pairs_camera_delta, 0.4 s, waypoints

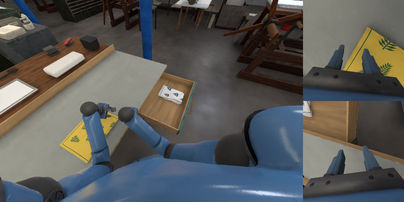R -113 105 718, 6 18 98, -14 98 -17, 47. L -304 80 734, 6 18 98, -14 98 -17, 47. Base. Head -11 55. Camera 1542, 0 -57 -82

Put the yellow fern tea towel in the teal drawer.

R: position x=-135 y=+3 z=+16 rotation rx=-13.5 ry=+3.6 rz=+11.2 grip=-3 | L: position x=-126 y=-29 z=+39 rotation rx=-13.8 ry=+3.4 rz=+10.9 grip=-3 | base forward=+0 left=+0 turn_left=+0.0
